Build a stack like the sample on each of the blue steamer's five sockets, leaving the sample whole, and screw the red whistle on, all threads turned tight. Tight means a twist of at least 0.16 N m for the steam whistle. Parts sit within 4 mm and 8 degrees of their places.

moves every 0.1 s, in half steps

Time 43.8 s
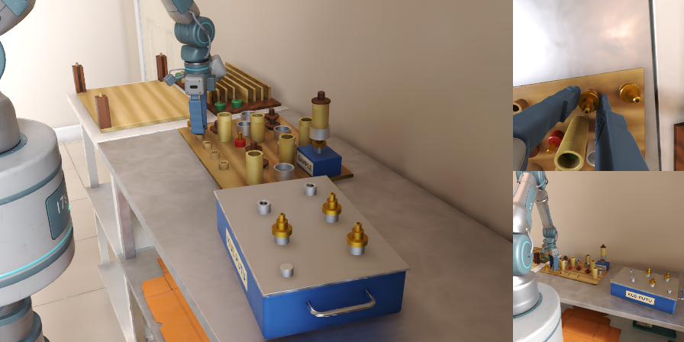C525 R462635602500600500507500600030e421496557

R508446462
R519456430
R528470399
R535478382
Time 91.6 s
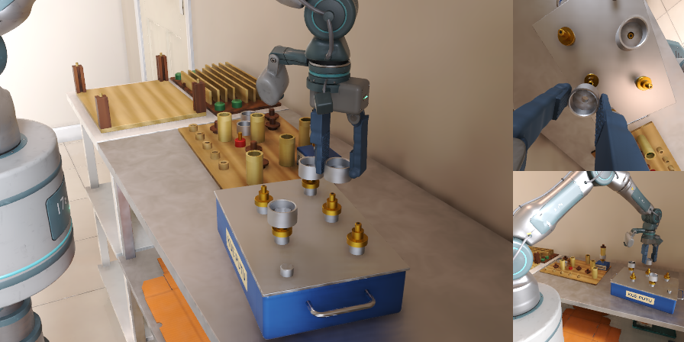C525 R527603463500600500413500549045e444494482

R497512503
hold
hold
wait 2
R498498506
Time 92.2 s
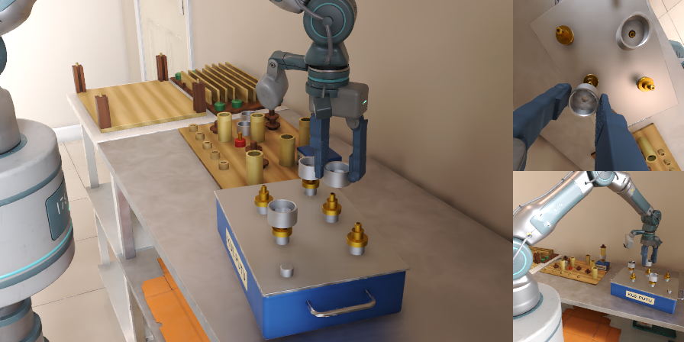C525 R527604463500600500413500549045e444494482

R497498507
R498496506
hold
hold
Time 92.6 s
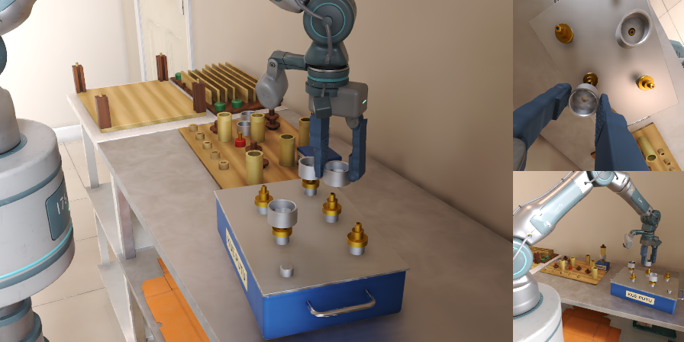C525 R527604464500600500413500549045e444494482

hold
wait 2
R491500490
R486506481
R487510479499500497500
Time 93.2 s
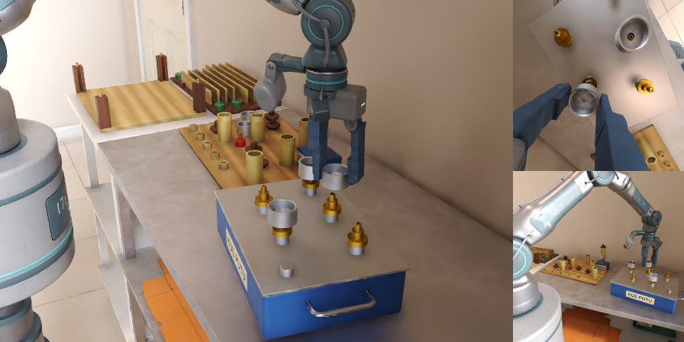C525 R526605462500600500413500549045e444494481

R488514486
R492516492
R496516498
R499514502
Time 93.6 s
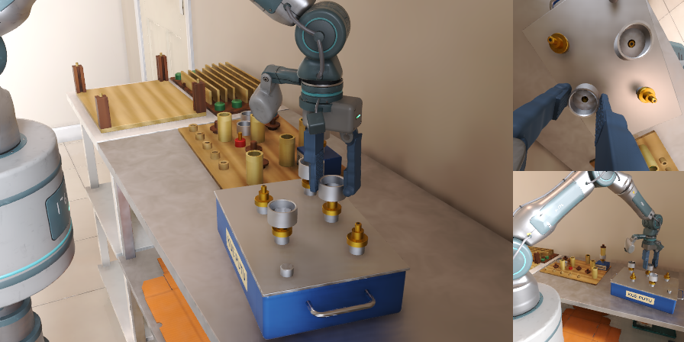C525 R525608460501600500413501549045e444495480

R498512504
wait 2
R497498501
hold
R496498500
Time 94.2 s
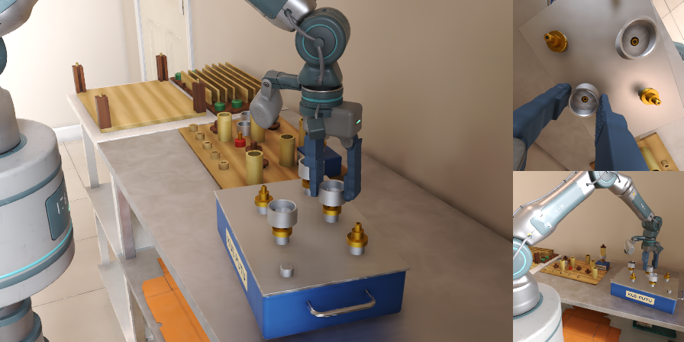C525 R525610460501600500413501549045e445495480

R496500500
hold
hold
R497500501500500500511
hold
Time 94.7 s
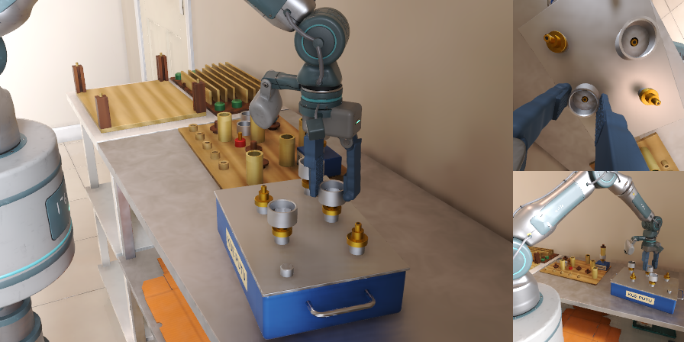C525 R525610460501600500413501549045e445495479

hold
hold
hold
hold
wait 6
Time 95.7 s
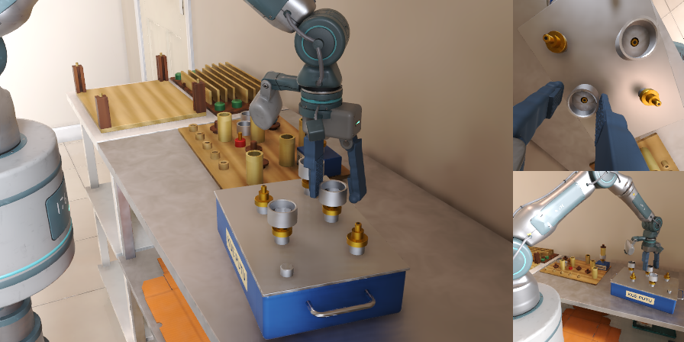C525 R525611460501600500413501549056e445495479

R497492503
R494488504
R493474506
R493460510
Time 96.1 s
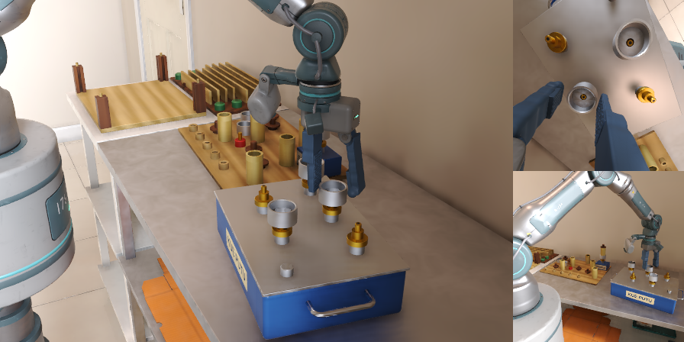C525 R524607460501600500413501549056e444494480

R489448536
R482452568500498500500
R474472600499496502500
R468498621499494502500
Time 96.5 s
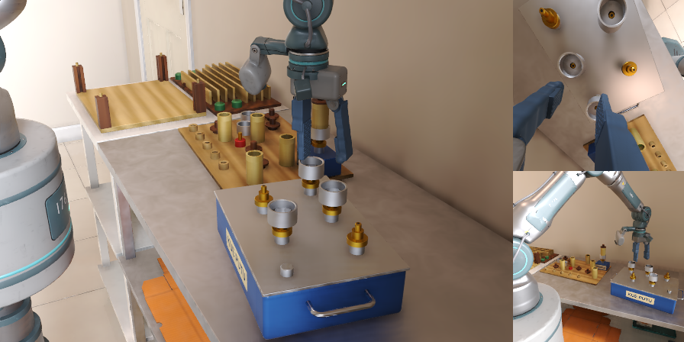C525 R520600477501600499412501547056e438487487

R466512631502492501500
R463512632502492501500
R464512630502494501500
R466514631502494501500
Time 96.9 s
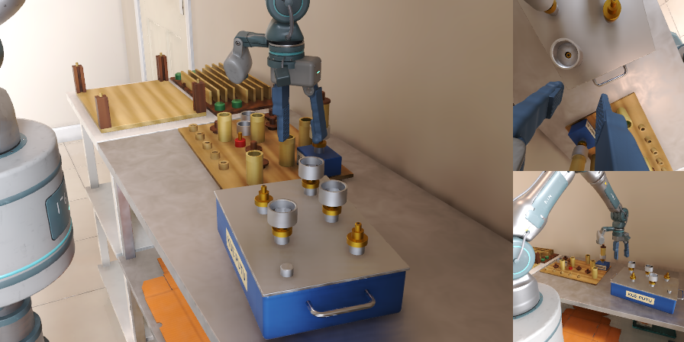C525 R512603505500600499410501543056e435483500

R466514631502492501500
R466514631502492501500
R464514630502494501500
R464516630503494499500
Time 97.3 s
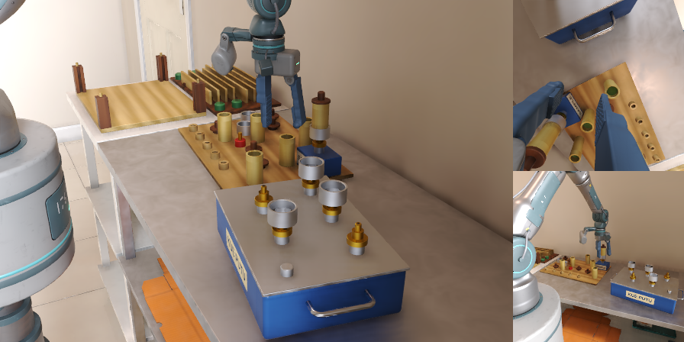C525 R505607534500600499407501538056e433482514

R466516631503492499500
R466514631502492501500
R466514629502492501500
R464514628502492501500
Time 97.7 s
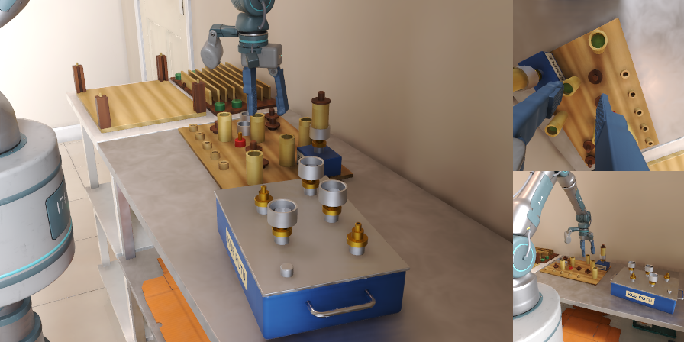C525 R498611562500600499405501532056e431485528

R464514628502494501500
R466514629502494501500
R466514629503492499500
R467516627503492499500
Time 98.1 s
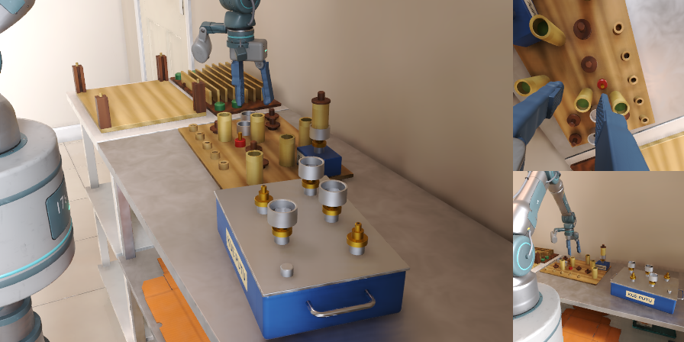C525 R490614591501600499404501527056e429491543

R470516616504494502500
R473518597504494502500
R484520563
R490520533
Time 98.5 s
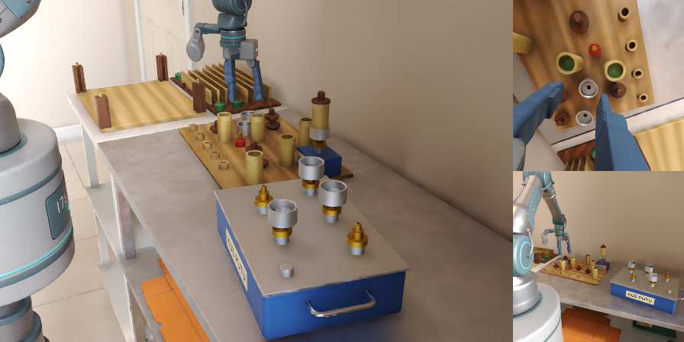C525 R485619609500600499403500524056e428499555

R497512512
hold
hold
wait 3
R498498495
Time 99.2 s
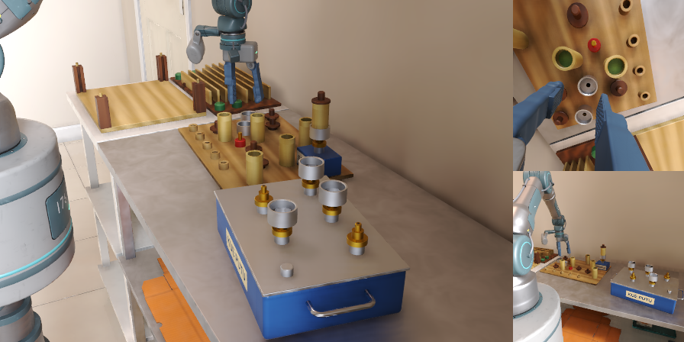C525 R485620610500600500403500524056e428500556

R499498493
hold
hold
hold
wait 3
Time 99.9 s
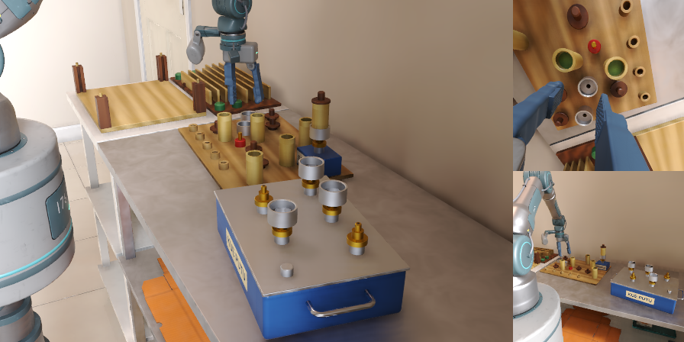C525 R485620609500600500403500524056e428500556

R498508499
R498524499
R498548499
R499564497
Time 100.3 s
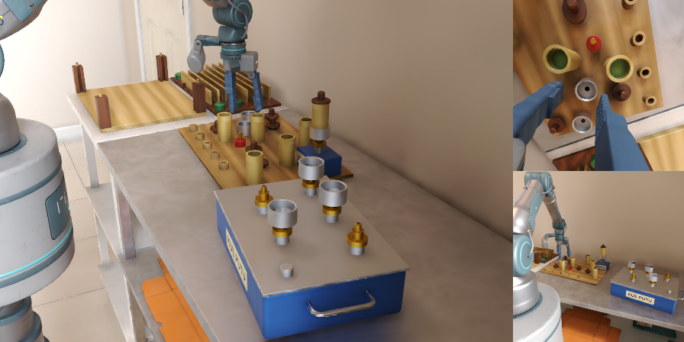C525 R485628609500600500403500524056e430504557

R497564497
R499552497
R501532498
R503516497
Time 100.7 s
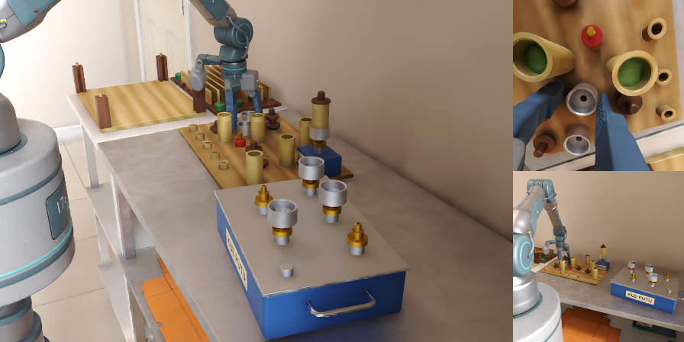C525 R486639609500600500403500524056e433511560

hold
hold
hold
R498496499500500500460
R499496497500500500460
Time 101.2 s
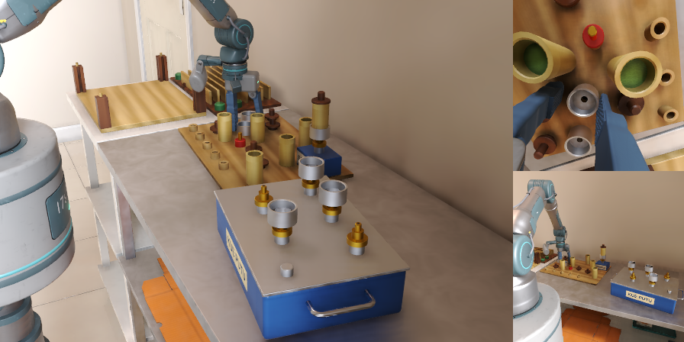C525 R486639609500600500403500524056e433511560

R497498497500500500460
R497498497500500500490
R498488499500500500490
R498470499500500500490
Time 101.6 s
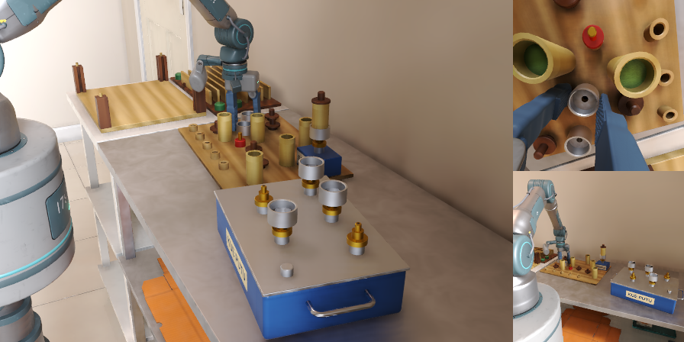C525 R486639609500600500403500524045e433511560

R499438497
R499402491
R503384473
R509386447
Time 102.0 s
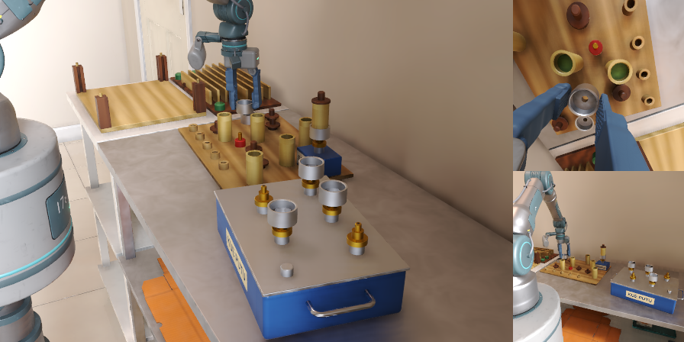C525 R486621607500600500403500524045e429500554

R519402419500502500500
R527422396
R532444381
R532462374497502501500
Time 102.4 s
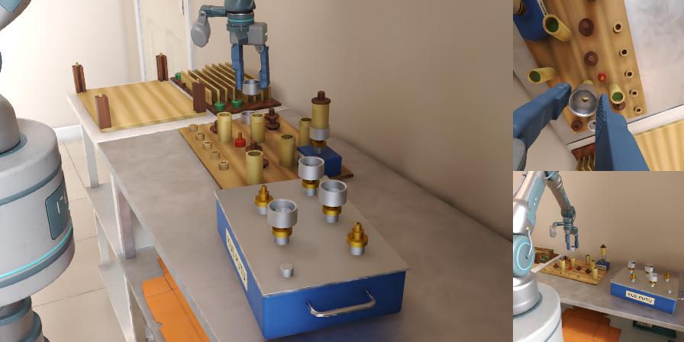C525 R491605590500600501403500525045e426486540

R531476372
R533486368498502499500
R533490366498502499500
R534490369498502499500
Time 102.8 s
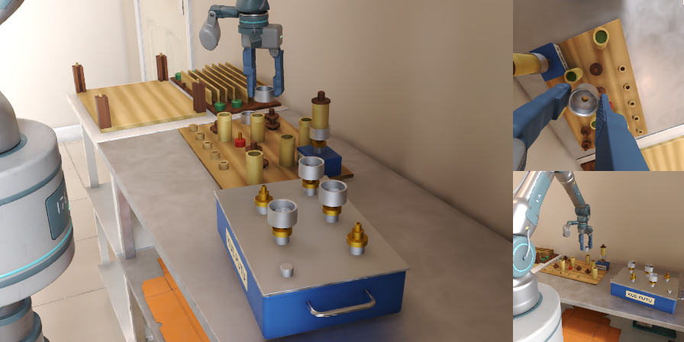C525 R500600559500600501404500527045e427481526

R534490369498502499500
R533490368
R533490368496502498500
R534492369496504498500
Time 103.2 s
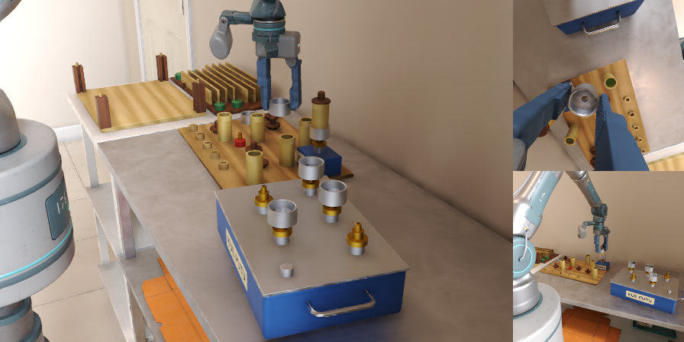C525 R507598531500600501404500528045e430480513

R534492369
R534492369498502499500
R533490368498502499500
R534490369498502499500
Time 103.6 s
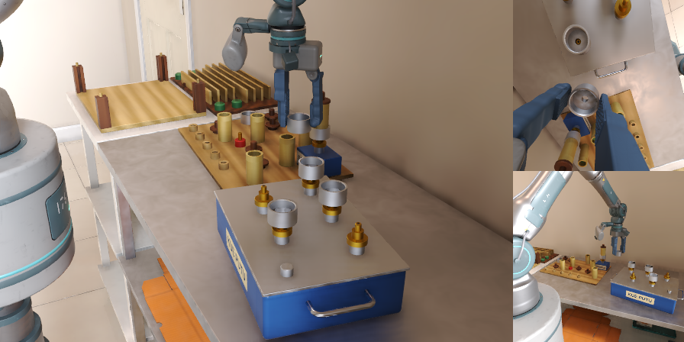C525 R515597503500600501405500530045e433481500

R534490371498502499500
R534492371498502499500
R534490371498502499500
R534492371498502499500
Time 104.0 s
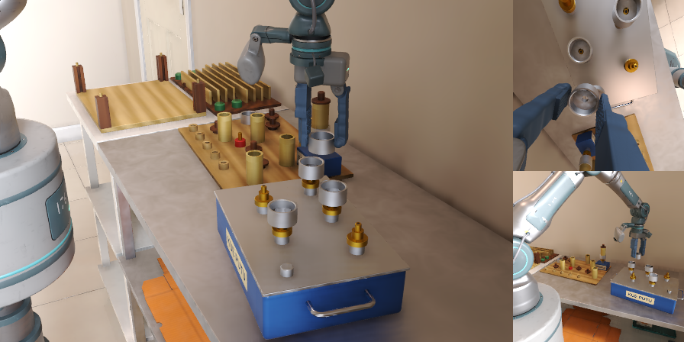C525 R523595474500600501405499531045e438487487

R533492373496502498500
R533492373496502498500
R529504386498502499500
R523528410
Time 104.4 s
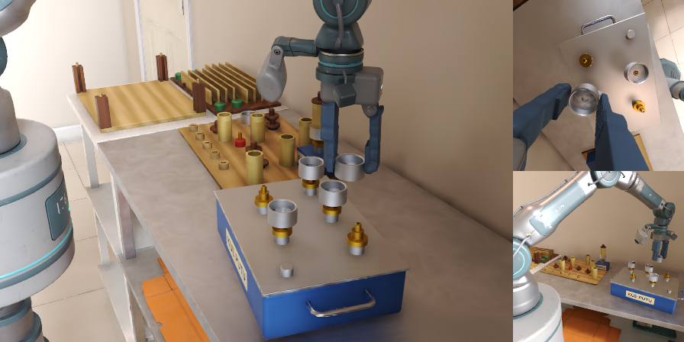C525 R530595447499600501405499532045e445497474

R514540443
R507538475
R502524496
R497510503
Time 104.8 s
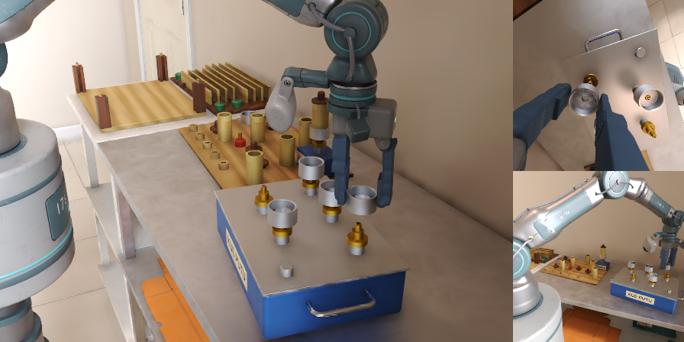C525 R532603439500600500405499532045e448504469

hold
hold
R499496502
hold
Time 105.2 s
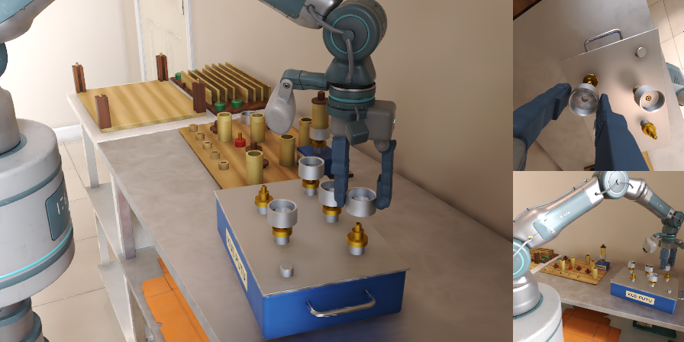C525 R532603439500600500405500532045e448504469

hold
hold
R497496503
R496496505
R497496507
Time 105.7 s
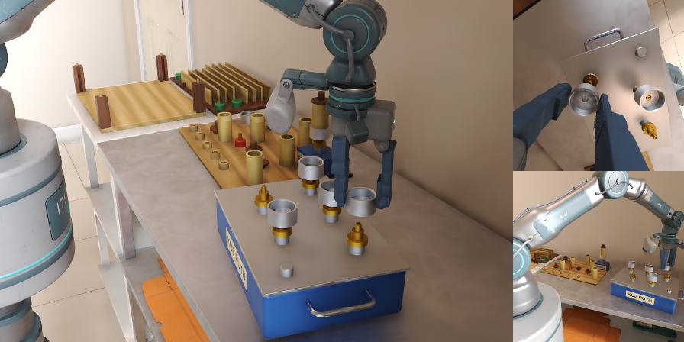C525 R532603439500600500405500532045e448504470

hold
hold
hold
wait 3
R494500489
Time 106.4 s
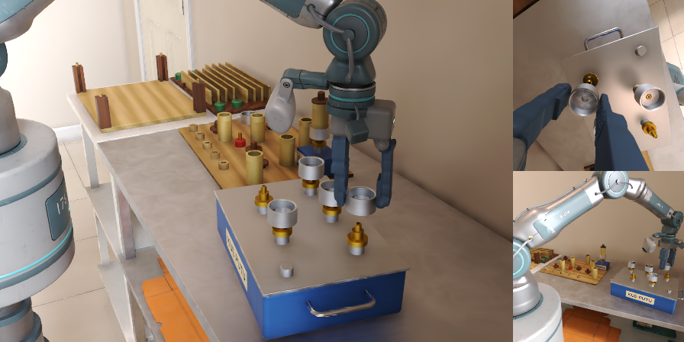C525 R532603440500600500405500532045e448504470

R490504478
R490510478501502498500
R492514483
R494516493
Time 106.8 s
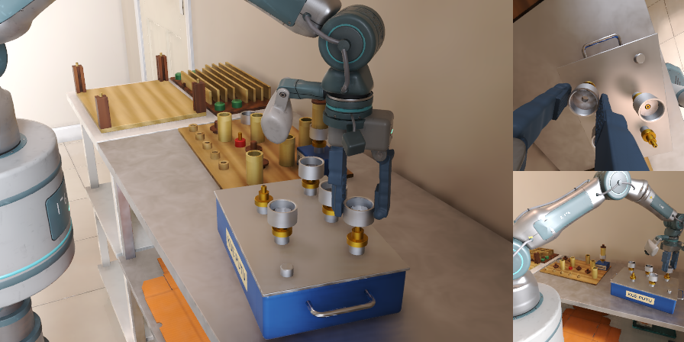C525 R531606435500600501406500533045e448505467

R498514499
R497512501
R497512501
hold
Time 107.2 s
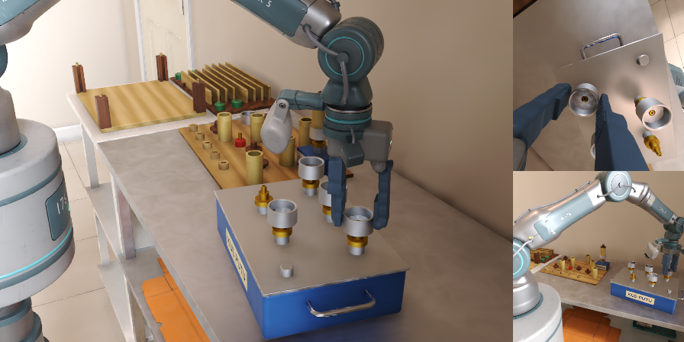C525 R531610435500600500406500533045e449507467

hold
R497498503
hold
R497498503500500500511
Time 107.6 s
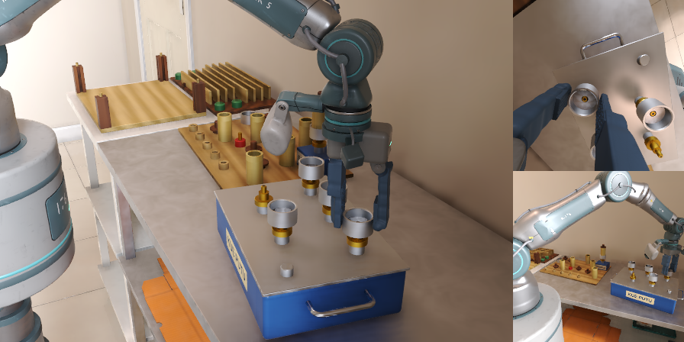C525 R531610435501600500406500533045e449506467

hold
hold
hold
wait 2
R495494502
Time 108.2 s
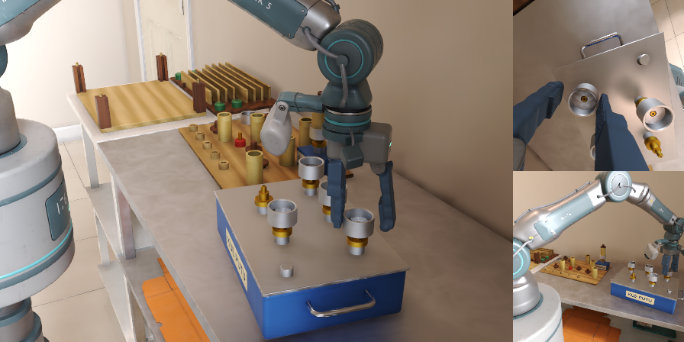C525 R531610435500600501406500533056e449507467

R495488502
R494474504
R494460508
R489448535
